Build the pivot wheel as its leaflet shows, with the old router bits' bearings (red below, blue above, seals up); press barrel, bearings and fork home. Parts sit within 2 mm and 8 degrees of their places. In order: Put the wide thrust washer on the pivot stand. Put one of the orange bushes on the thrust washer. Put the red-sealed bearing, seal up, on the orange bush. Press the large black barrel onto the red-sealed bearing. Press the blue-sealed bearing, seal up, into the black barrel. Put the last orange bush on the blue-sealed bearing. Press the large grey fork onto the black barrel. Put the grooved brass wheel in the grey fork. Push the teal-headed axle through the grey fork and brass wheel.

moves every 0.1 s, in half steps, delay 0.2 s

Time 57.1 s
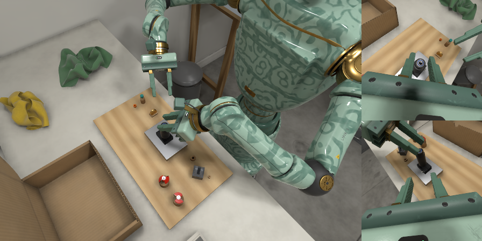C559 R486644358511557419401500487041e481626473 L486644331427563527535500594011e586639290

hold
L501504502
L501510502
L502508499
L502502499
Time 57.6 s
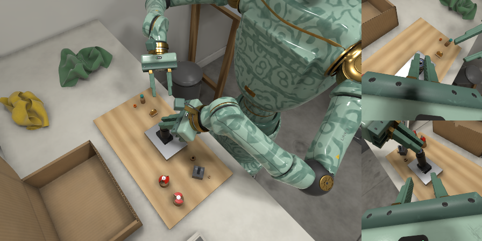C559 R486644358511557419401500487041e481626473 L486645331427563527535500594011e586640290

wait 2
L500510500500500497500
L500516500499500496500
L500524500499500493500
L498530501
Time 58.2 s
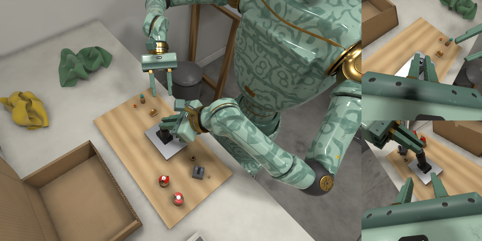C559 R487644358511557419401500487041e481626473 L486645330427563527535500594011e586640290

L498530501499500493500
hold
L500520500501500494500
L500512500500500497500
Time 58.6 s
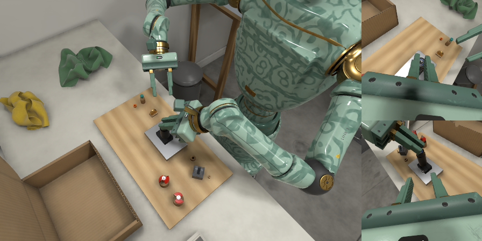C559 R487644358510557419401500487041e481626473 L486645331428563527535500594011e586640290

L500506500
L501500502500500500500
L501500502
hold
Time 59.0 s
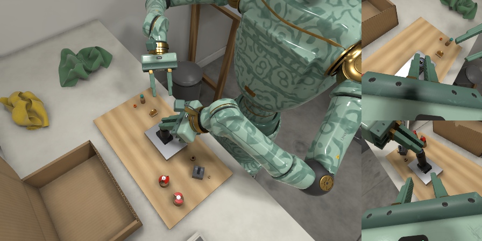C559 R486644358511557419401500487041e481627473 L486645331428563527535500594011e587640290

hold
hold
R484506505501490502482 L512486496
R469510512504478502500 L527474491
R459512515504468502500 L544476485501498502500
